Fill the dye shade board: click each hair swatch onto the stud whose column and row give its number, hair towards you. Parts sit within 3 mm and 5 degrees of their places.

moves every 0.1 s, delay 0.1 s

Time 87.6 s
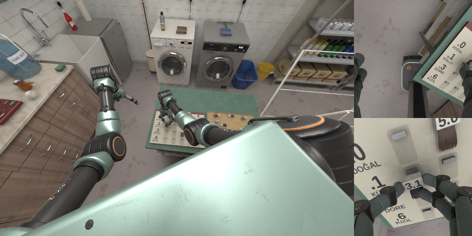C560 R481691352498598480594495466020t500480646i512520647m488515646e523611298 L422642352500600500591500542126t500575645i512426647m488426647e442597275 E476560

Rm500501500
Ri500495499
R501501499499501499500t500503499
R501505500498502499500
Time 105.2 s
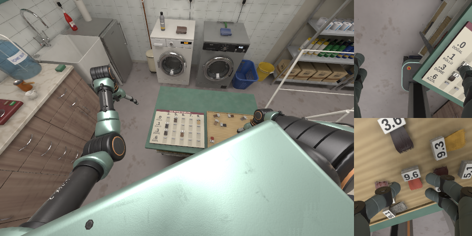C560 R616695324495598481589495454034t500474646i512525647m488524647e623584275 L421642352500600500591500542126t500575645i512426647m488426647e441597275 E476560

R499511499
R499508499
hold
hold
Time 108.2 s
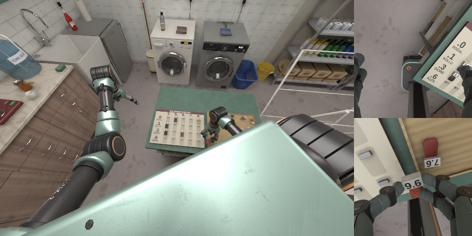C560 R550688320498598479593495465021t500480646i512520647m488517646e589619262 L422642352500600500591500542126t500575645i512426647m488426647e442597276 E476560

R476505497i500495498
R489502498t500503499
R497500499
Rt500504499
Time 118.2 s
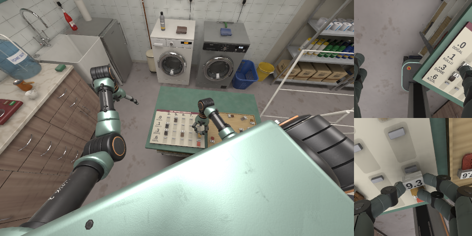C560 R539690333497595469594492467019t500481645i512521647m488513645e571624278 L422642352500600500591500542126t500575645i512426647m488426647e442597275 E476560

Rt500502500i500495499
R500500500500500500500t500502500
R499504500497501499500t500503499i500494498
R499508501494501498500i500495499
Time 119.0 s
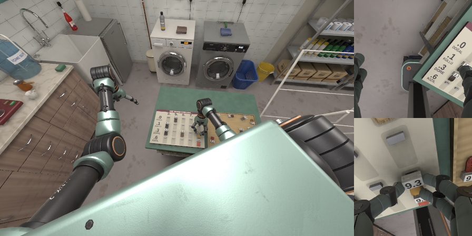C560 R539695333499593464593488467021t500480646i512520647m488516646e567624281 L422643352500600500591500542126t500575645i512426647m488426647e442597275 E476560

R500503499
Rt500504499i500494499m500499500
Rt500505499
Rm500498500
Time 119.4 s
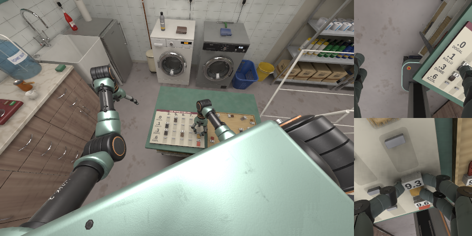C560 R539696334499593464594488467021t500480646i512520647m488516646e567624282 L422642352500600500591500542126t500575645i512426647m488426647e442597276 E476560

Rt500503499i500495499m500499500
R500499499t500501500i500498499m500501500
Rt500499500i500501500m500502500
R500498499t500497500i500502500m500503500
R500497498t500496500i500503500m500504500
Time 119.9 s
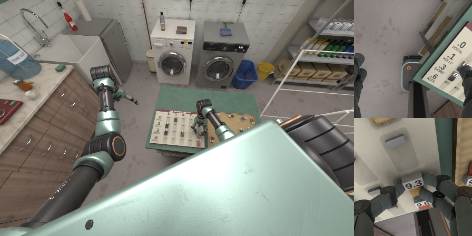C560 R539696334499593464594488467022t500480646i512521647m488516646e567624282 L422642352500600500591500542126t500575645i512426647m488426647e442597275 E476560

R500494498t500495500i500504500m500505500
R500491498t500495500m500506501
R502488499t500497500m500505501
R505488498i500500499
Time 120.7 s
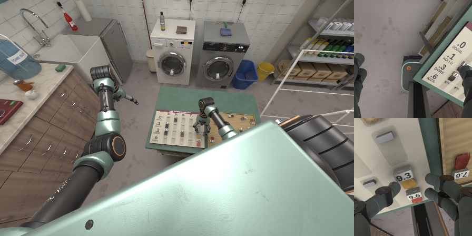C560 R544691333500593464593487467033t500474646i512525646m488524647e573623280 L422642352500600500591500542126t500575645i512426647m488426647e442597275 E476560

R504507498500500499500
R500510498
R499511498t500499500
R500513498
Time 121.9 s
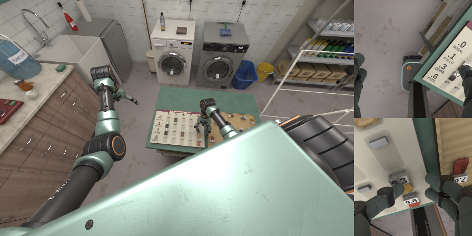C560 R545693334500593464594488467029t500478644i512525646m488524647e573623282 L422643352500600500591500542126t500575645i512426647m488426647e442597277 E476560

R510489499501495500500t500488503
R523489500503487502500t500496500
R537490501504479505500t500506498
R551492503505472506500t500509497
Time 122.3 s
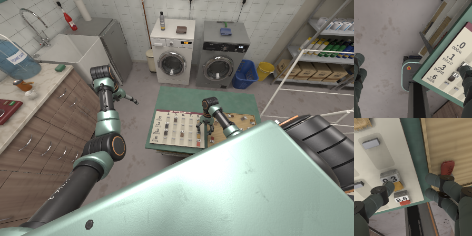C560 R552689333502594466597490479042t500465648i512525646m488524647e582620279 L422642352500600500591500542126t500575645i512426647m488426647e442597275 E476560

R561493505506467507500
R563495506506465506500
R563496506506464505500
R563497505505463504500
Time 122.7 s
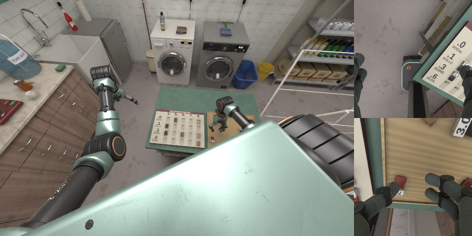C560 R576687336507597476597499525034t500473646i512525646m488524647e602608278 L422642352500600500591500542126t500575645i512426647m488426647e441597275 E476560

R562497505505464503500
R561499505504464502500
R564500505504463501500
R562501506503464500500
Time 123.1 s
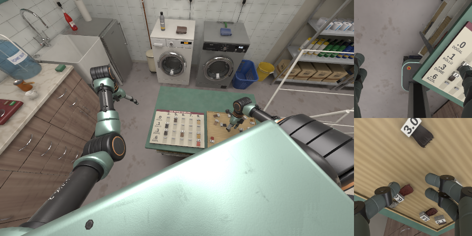C560 R603687340513598487571500570034t500473646i512525646m488524647e618591279 L422642352500600500591500542126t500575645i512426647m488426647e441597275 E476560

R562502506503464499500
R558504505502466498500
R553505504502469498500
R537504502501477498500
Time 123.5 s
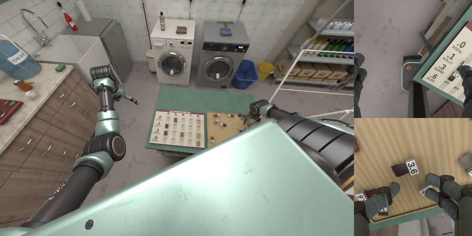C560 R628689343517598498530497595034t500473646i512525646m488524647e622583280 L421642352500600500591500542126t500575645i512426647m488426647e441597275 E476560

R525503501501484498500
R511502499
hold
hold
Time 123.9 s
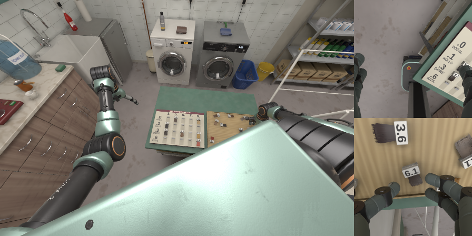C560 R637691344519598502511495599034t500473646i512525646m488524647e622583280 L421642352500600500591500542126t500575645i512426647m488426647e441597275 E476560

R499498499
hold
hold
R500505499500499500500
R500512499
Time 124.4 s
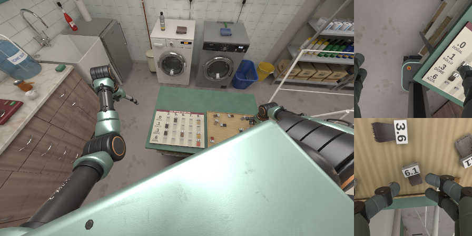C560 R637691344519598503511495599034t500473646i512525646m488524647e622584280 L421642352500600500591500542126t500575645i512426647m488426647e441597275 E476560

R499516498
R499514498
R499511499
R499507499
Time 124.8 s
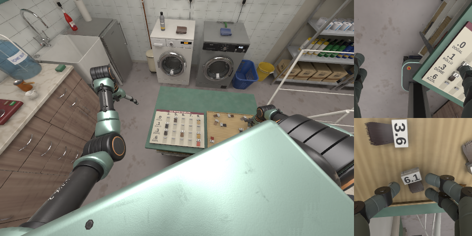C560 R637697344519598502510496599034t500473646i512525646m488524647e617592279 L421642352500600500591500542126t500575645i512426647m488426647e441597275 E476560

R499503498
hold
hold
hold
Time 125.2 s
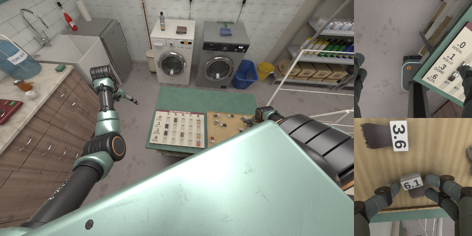C560 R637699344519598503510495599034t500473646i512525646m488524647e616593279 L421642352500600500591500542126t500575645i512426647m488426647e441597275 E476560

Rt500505500i500495500m500495500
hold
Rt500505500m500495500
Rt500501500i500499500m500499500
Rt500507498i500496499m500495499
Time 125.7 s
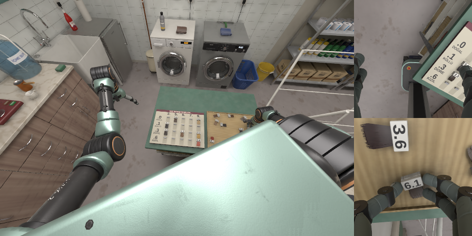C560 R637699344519598503510495599025t500478646i512521647m488520647e616593279 L421642352500600500591500542126t500575645i512426647m488426647e441597275 E476560

Rt500513495i500490497m500491497
Rt500517494i500487496m500487496
Rt500513495m500491497
R500493499t500510497i500486496
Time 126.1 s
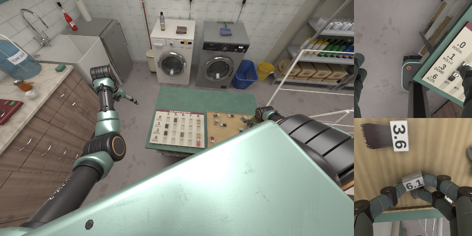C560 R637699344519598503510495599015t500483644i512521647m488510644e616593279 L421642352500600500591500542126t500575645i512426647m488426647e441597275 E476560

R500483499t500507498i500488496m500501500
R498476499t500504499i500489497m500503501
R493477499500502500500t500503499i500491497m500504502
R482482499500507500500t500502500i500492498m500504502
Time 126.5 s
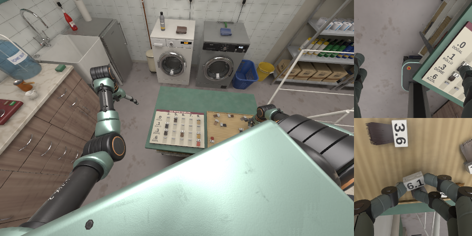C560 R636693344519598503510495599016t500483645i512522647m488510643e621585280 L421642352500600500591500542126t500575645i512426647m488426647e441597275 E476560

R468488499500514500500t500501500i500493498m500504502
R454492500500520500500
R442493501500525500500t500502499i500494498m500503500
R436494501500527500500t500501499i500495498m500502500
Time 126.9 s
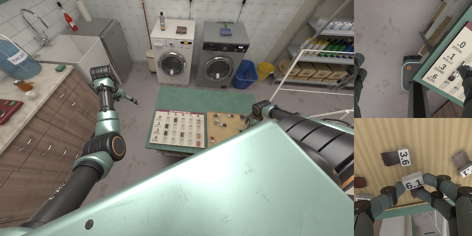C560 R622688344519598498532495595019t500481645i512521647m488514646e620587279 L421642352500600500591500542126t500575645i512426647m488426647e441597275 E476560

R435495501500528500500i500496499m500502500
R433497501500529500500t500504499i500494499m500500501
R433497502500528500500t500507498i500493498m500498499
R432498502500528500500t500509497i500491497m500496498
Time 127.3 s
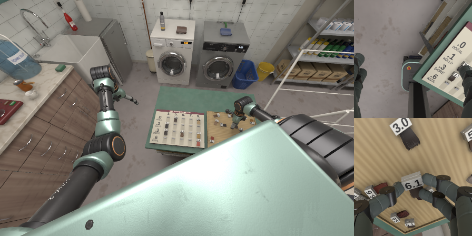C560 R595687345517598491567495574020t500480645i512520647m488515646e607604279 L421642352500600500591500542126t500575645i512426647m488426647e441597275 E476560

R432498502500528499500t500507498m500497499
R432499502500528499500i500492498
R431500502500528500500t500505499
R430501503500528500500m500500501
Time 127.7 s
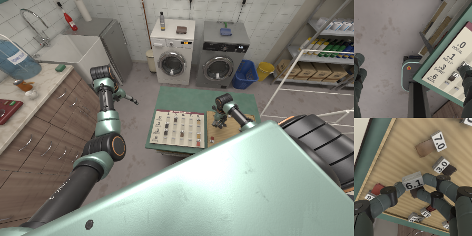C560 R567687346513598485590495543018t500481645i512520647m488512645e585618281 L422642352500600500591500542126t500575645i512426647m488426647e442597275 E476560

R430501503500528500500t500504499i500493498m500501501
R432501504500528500500t500503499i500494498m500502501
R430503504500528501500t500502499m500503500
R433504504500527500500t500501500i500495499
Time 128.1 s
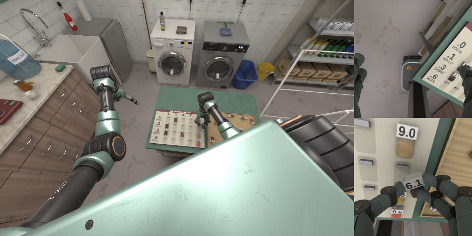C560 R538688347506598481600495503019t500481645i512520647m488513646e561623285 L422642352500600500591500542126t500575645i512426647m488426647e442597275 E476560

R437504504500525500500i500496499
R448504504500521500500t500503499i500495498
R464504503501514500500t500504498i500494498
R481502501501508500500m500499500
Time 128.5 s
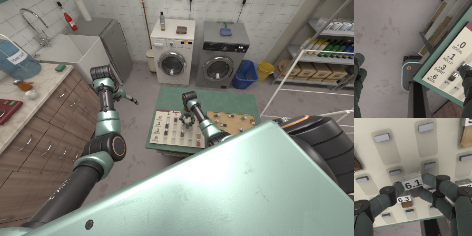C560 R514690349499598479596494471021t500480646i512520646m488515645e545622289 L422643352500600500591500542126t500575645i512426647m488426647e442597275 E476560

R494500499t500505498
R499499499500501501500t500507498i500492498m500497499
Rt500508498i500491498m500497499
hold
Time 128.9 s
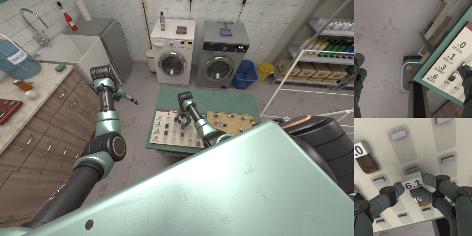C560 R511690350498598480594495466019t500481645i512520647m488514645e544622289 L422642352500600500591500542126t500575645i512426647m488426647e442597275 E476560

R500502500499501500500t500506498
R500506500496502498500t500504499i500492498m500500501
R501509500495502498500t500503499i500493498m500501501
R501509500t500502500m500502501
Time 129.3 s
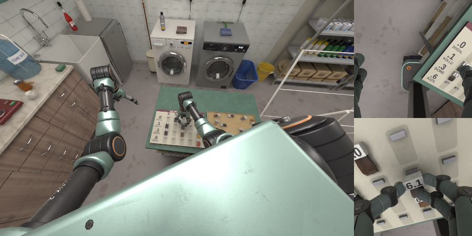C560 R511692350499597476593492465018t500481645i512521647m488513645e543620292 L422642352500600500591500542126t500575645i512426647m488426647e442597275 E476560

R501508499499500500500t500501499i500494498m500502500
R500506498t500501500i500495499m500503501
R500504499i500496499
Rt500503499i500495498m500501500
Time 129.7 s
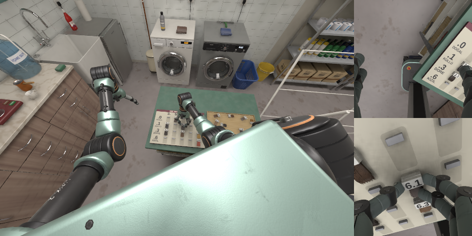C560 R511696350499597474593491465021t500480646i512520647m488515646e542620294 L422642352500600500591500542126t500575645i512426647m488426647e442597275 E476560

Rt500504499
Ri500496499
Ri500495499
Rt500505499i500494499m500499500
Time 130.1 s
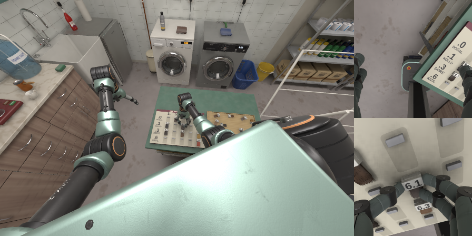C560 R511696350499597474593491465020t500480646i512520647m488515646e542620294 L422642352500600500591500542126t500575645i512426647m488426647e442597275 E476560

Rt500503499i500495499
R500499498t500501500i500498500
R500498498t500499500i500501500m500501500
Rt500497500i500502500m500503500
R500497499t500496500i500504500m500505500
R500494499t500495500i500505500m500506500
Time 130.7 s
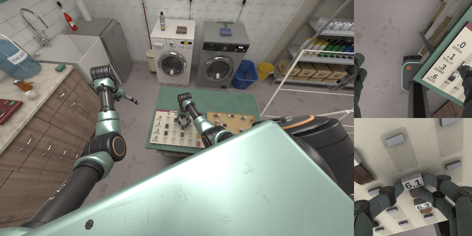C560 R511696350499597474593491465025t500478646i512522647m488517646e542620293 L422642352500600500591500542126t500575645i512426647m488426647e442597275 E476560

R500491499i500503500m500507501
R502489498500500499500
R505489497m500504501
R511492496500500499500
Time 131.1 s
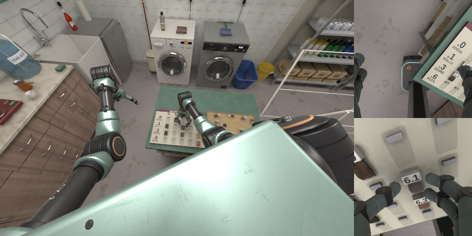C560 R511692350500597474593491465033t500474646i512525647m488523646e543620293 L422642352500600500591500542126t500575645i512426647m488426647e442597275 E476560

R515496495500500498500
R514500496m500501500
R509503497500500499500
R504507498
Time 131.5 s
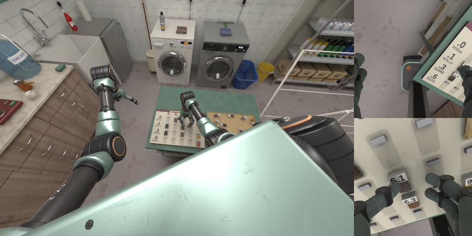C560 R517692349502597474593489465034t500474646i512525647m488524647e546621291 L422642352500600500591500542126t500575645i512426647m488426647e442597275 E476560

R500509498
R499511498t500499500
R500513498
Rt500496501
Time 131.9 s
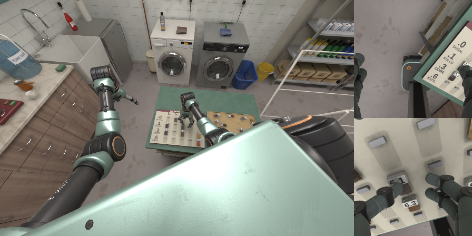C560 R516694350501597475593490465029t500479643i512525647m488525647e546621293 L422642352500600500591500542126t500575645i512426647m488426647e442597276 E476560

Rt500493503
R504510497t500491504
Rt500490505
R504509497t500488505
R504503497t500487505
R505497497t500486505
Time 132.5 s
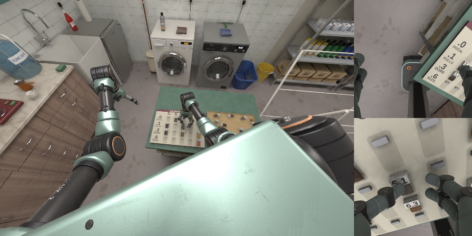C560 R516693350500597476593491465029t500479643i512525647m488525647e546621293 L422642352500600500591500542126t500575645i512426647m488426647e442597277 E476560

R505492496499498499500t500487504
R507488495500493500500t500489503
R516488492502483502500t500499500
R527490487504473505500t500506498
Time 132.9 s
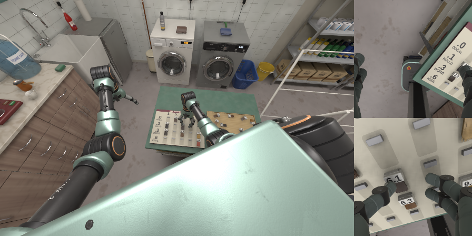C560 R519690348502597475595491472042t500466648i512525647m488525647e549623287 L422642352500600500591500542126t500575645i512426647m488426647e442597275 E476560

R537493483505465506500t500508497
R543494482506459506500t500506498
R544495483506457506500
R545496483506455505500
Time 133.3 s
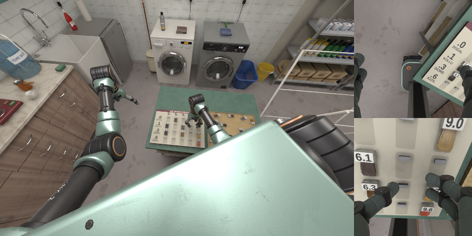C560 R534687342504599485597499522035t500473646i512525647m488525647e566625276 L422642352500600500591500542126t500575645i512426647m488426647e442597276 E476560

R544497483506455503500
R544498483506455501500
R545498482506455500500
R545499482505455499500
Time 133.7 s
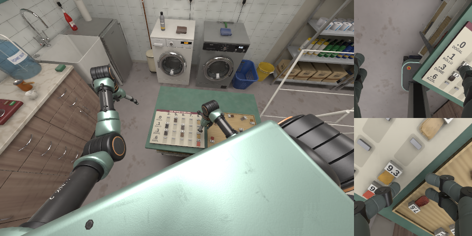C560 R553687336507600497565498576034t500473646i512525647m488525647e588619266 L422642352500600500591500542126t500575645i512426647m488426647e442597275 E476560

R545500482505454497500
R545500483505455496500
R544501483504455495500
R543501483504456494500
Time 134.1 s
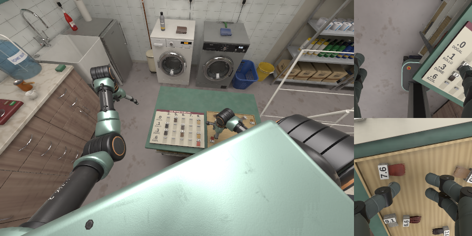C560 R571687330509599509505490599034t500473646i512525647m488525647e611602261 L422642352500600500591500542126t500575645i512426647m488426647e441597276 E476560

R544502482504456492500
R543503482504457491500
R542504483503459491500
R536504485503464491500
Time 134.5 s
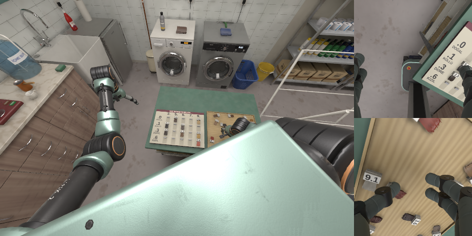C560 R589688323510597521445488582034t500474646i512525647m488525647e626581264 L422642352500600500591500542126t500575645i512426647m488426647e441597276 E476560

R527504488502473492500
R517503492501483495500
R508501496501492497500
hold
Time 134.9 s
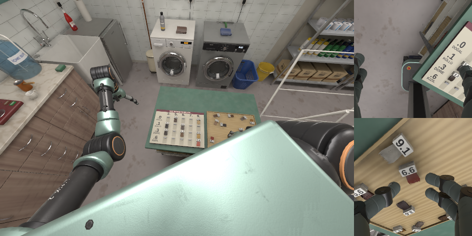C560 R600690320511596527419493558034t500474646i512525647m488525647e628574265 L421642352500600500591500542126t500575645i512426647m488426647e441597276 E476560

R499499498500500500500
hold
hold
R500506499
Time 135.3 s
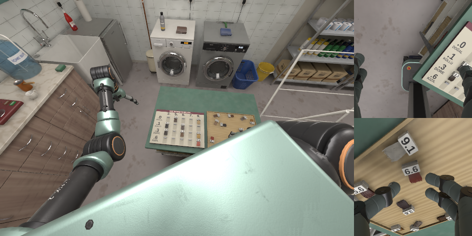C560 R600690320511596527418493557034t500474646i512525647m488525647e628574265 L421642352500600500591500542126t500575645i512426647m488426647e441597276 E476560

R500512499
R500515499
R500514499
R499511499
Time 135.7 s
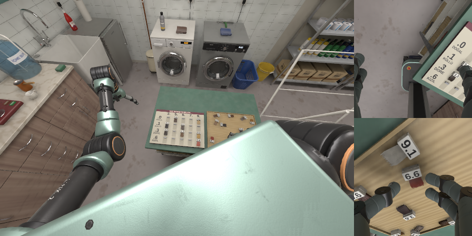C560 R600696320511596527419493558034t500474646i512525647m488525647e624583258 L421642352500600500591500542126t500575645i512426647m488426647e441597276 E476560

R499508499
hold
hold
hold
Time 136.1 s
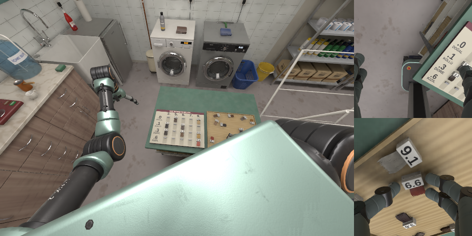C560 R600699320511596527419493558034t500474646i512525647m488525647e623586256 L422643352500600500591500542126t500575645i512426647m488426647e441597276 E476560

hold
Rt500505500i500494500m500495500
hold
Rt500505500i500494499m500495500
Rt500501500i500498499m500499500
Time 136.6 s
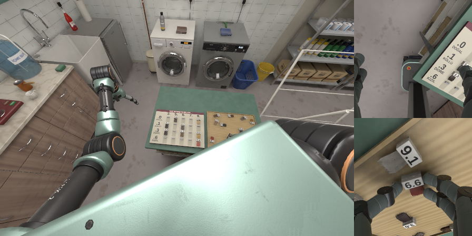C560 R600699320511596527419493558025t500478646i512520647m488521647e623586256 L422642352500600500591500542126t500575645i512426647m488426647e441597276 E476560

Rt500506498i500495498m500496499
Rt500511496i500491497m500492497
Rt500515494i500488496m500489496
Rt500512495m500492497
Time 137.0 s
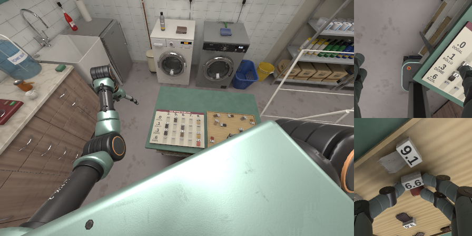C560 R600699320511596527419493558020t500481645i512520646m488516645e623586256 L422642352500600500591500542126t500575645i512426647m488426647e441597276 E476560

R500493499t500510497i500487496m500496499
R500484499t500508498i500486496
R498478499500502500500m500501501
R495478499500505500500t500507498i500488497
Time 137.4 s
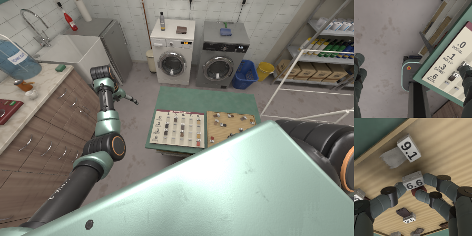C560 R600693320511596527419493558016t500482644i512521647m488510643e626580261 L422642352500600500591500542126t500575645i512426647m488426647e441597276 E476560

R488483500500513500500t500506498i500490497m500502501
R479487501500524500500t500504498i500491497m500503501
R469491501500536500500t500503499m500504501
R461493500500544500500t500502499i500492498
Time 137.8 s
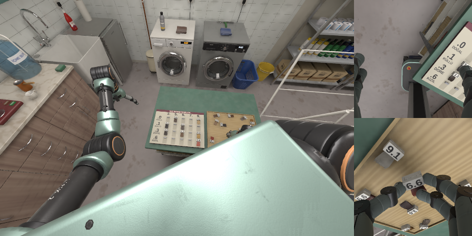C560 R592688320519596522442493581018t500481645i512520647m488513644e623585259 L421642352500600500591500542126t500575645i512426647m488426647e441597275 E476560

R455494500500548500500t500504499i500491497
R452495499500550499500t500505498i500490497m500499500
R451497498500549499500t500507498
R448498497500550499500
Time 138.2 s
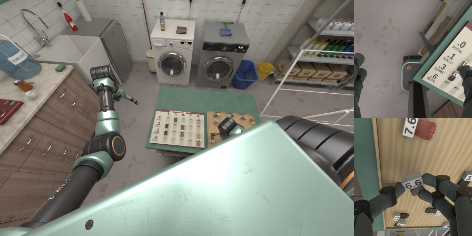C560 R574687320529596505507493599019t500481645i512520647m488514645e599612252 L422642352500600500591500542126t500575645i512426647m488426647e441597276 E476560

R446498497500550499500i500490497
R444499497500550499500
R441500498500551500500
R440501499500550500500t500506498
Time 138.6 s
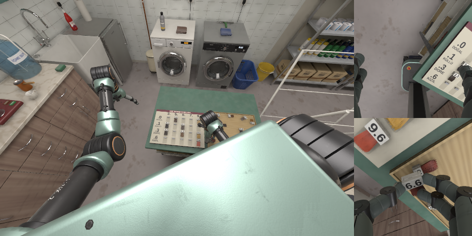C560 R551687319525595484571493570018t500481645i512520647m488513645e572625257 L422642352500600500591500542126t500575645i512426647m488426647e442597276 E476560

R438502501499550500500i500491497
R437503503499549500500m500501500
R437503505500549500500t500505499
R440504506500546500500
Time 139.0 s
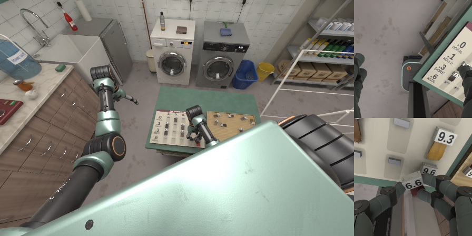C560 R528688319511595471598493516018t500481645i512520647m488513645e556627263 L422642352500600500591500542126t500575645i512426647m488426647e442597275 E476560

R451505506500538500500
R468504504500525500500
R482503502500515500500
R493501500i500492498
